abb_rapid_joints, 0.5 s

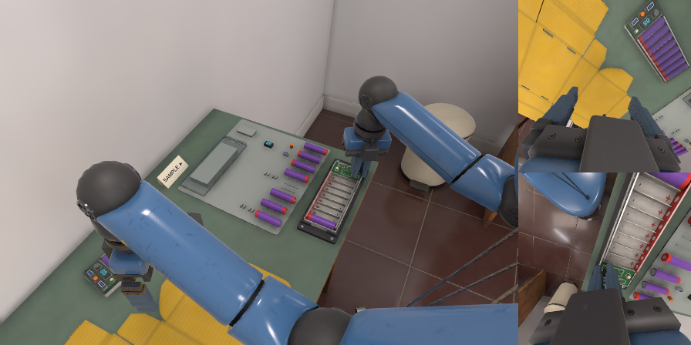R joints 30 -17 121 0 -103 -142, 293 -339 50, 0 0 -100, 92 38 0, 10. L joints -12 27 86 0 -112 32, 571 109 148, 0 0 -100, 33 -94 0, 94. Torso joints 689. Camera 286 310 717, 26 -62 -74, -93 -35 -3
T_ROB_R: MoveAbsJ [30.0,-17.3,120.7,-0.1,-103.3,-142.4], vmax, fine, tool0;
T_ROB_R: g_MoveTo 9.7;
T_ROB_L: MoveAbsJ [-12.3,26.6,85.7,-0.2,-112.4,31.6], vmax, fine, tool0;
T_ROB_L: g_MoveTo 94.0;
Set_torso [688.7];

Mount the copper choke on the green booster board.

T_ROB_R: MoveAbsJ [29.7,-17.5,119.2,-0.1,-101.6,-142.9], vmax, fine, tool0;
T_ROB_R: g_MoveTo 6.9;
